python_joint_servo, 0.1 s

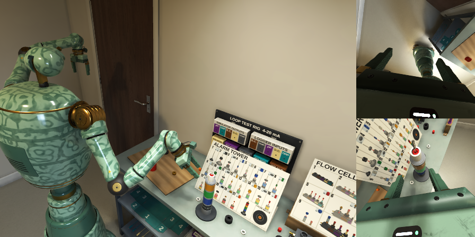R joints -15 29 61 120 52 -117 -109, 202 -693 261, 17 -65 -74, -97 -26 0, 64. L joints 130 37 -111 71 160 -126 76, 517 287 507, 0 0 -100, 0 -100 0, 110. Torso joints 420. Base. Camera -561 -900 943, 82 34 -46, 40 -91 4
right.servo_j([-0.253, 0.514, 1.057, 2.096, 0.915, -2.045, -1.899])
right.gripper.move(0.064)
left.servo_j([2.264, 0.650, -1.939, 1.242, 2.795, -2.196, 1.318])
left.gripper.move(0.110)
torso.move(0.420)
base.move(0.000, 0.000, 0.000)

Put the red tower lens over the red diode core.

right.servo_j([-0.201, 0.424, 0.906, 2.205, 0.825, -2.159, -1.737])
